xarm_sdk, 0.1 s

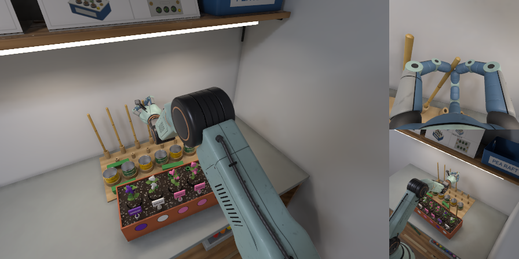R 816 19 1113, 100 -1 -5, -1 -100 -1, 7, tips 0 -15 132, 10 6 130, -6 6 132. Base. Camera 45 169 1574, 68 -37 -63, -48 -88 0
arm.set_servo_cartesian([816.5, 19.1, 1112.5, -173.2, -87.3, -7.3])
arm.set_gripper_position(44)
arm.move_thumb(0.0, -15.2, 131.9)
arm.move_index(9.6, 6.2, 130.4)
arm.move_middle(-5.9, 5.7, 132.4)
base.move(0.0, 0.0, 0.0)

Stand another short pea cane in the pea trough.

arm.set_gripper_position(0)
arm.move_thumb(0.0, -12.1, 130.1)
arm.move_index(8.4, 4.8, 129.4)
arm.move_middle(-2.2, 1.2, 129.0)
